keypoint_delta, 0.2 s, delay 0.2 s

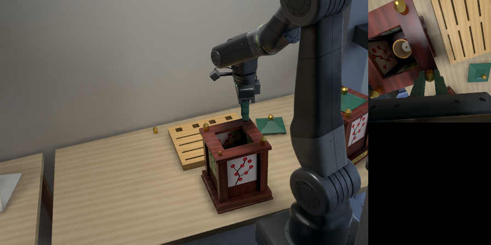R 123 665 995, 0 100 0, 1 0 100, 17. Camera 899, -6 56 83, 99 10 0

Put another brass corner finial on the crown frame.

R500508499501500484501500516
